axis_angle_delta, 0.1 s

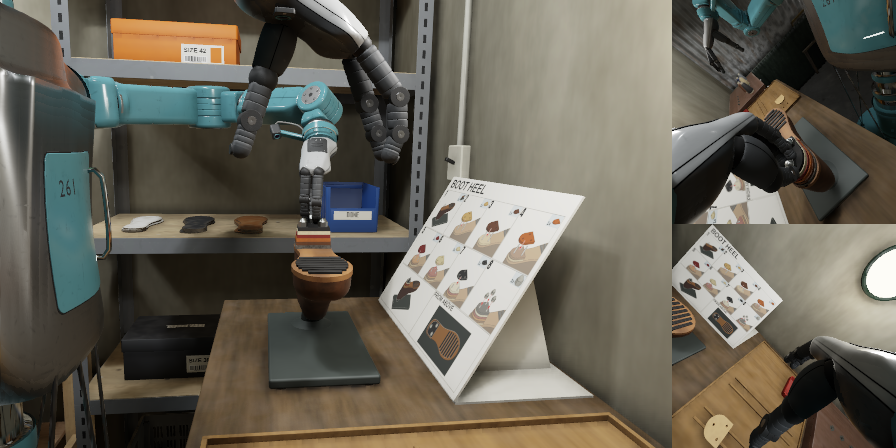R 387 -310 318, 0 0 -100, 100 0 0, 96, tips 15 -12 123, 21 106 124, 4 106 125. L 470 132 200, 0 1 -100, 17 98 1, 8, tips 15 -33 124, 24 -56 125, 6 -57 125. Base. Camera 308 -702 314, 24 96 -15, 97 -24 2

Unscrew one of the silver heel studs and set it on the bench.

right position: 0.1 0.0 0.0
left position: 0.1 0.0 -0.1; rotation: -0.02 -0.01 1.00 26.0; gripper: 0.0; thumb: 0.1 -0.9 -0.2; index: -0.1 0.4 -0.1; middle: -0.1 0.5 -0.2
